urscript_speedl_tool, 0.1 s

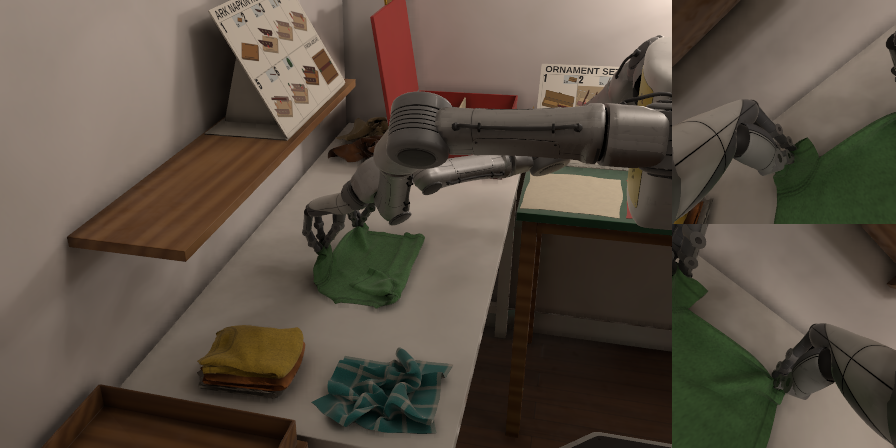R 21 846 1706, -16 99 5, -94 -16 29, 0, tips 17 42 134, 25 52 135, 8 52 136, -11 51 132. L -62 804 1517, -16 99 6, 92 17 -36, 0, tips 17 -43 134, 27 -54 136, 3 -51 134, -11 -51 131. Base. Camera 888, -2 45 89, 100 4 0

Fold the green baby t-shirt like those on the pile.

speedl(in_tool([-0.006, -0.024, -0.011, -0.32, 0.04, -0.01]), a=5) # right
rq_move(254) # right
set_thumb([0.000, 0.000, 0.000]) # right
set_index([0.000, 0.000, 0.000]) # right
set_middle([0.000, 0.000, 0.000]) # right
set_ring([0.000, 0.000, 0.000]) # right
speedl(in_tool([0.011, 0.099, -0.034, 0.31, -0.06, -0.11]), a=5) # left
rq_move(255) # left
set_thumb([0.000, 0.000, 0.000]) # left
set_index([0.000, 0.000, 0.000]) # left
set_middle([0.000, 0.000, 0.000]) # left
set_ring([0.000, 0.000, 0.000]) # left
set_base([0.000, 0.000, 0.00])
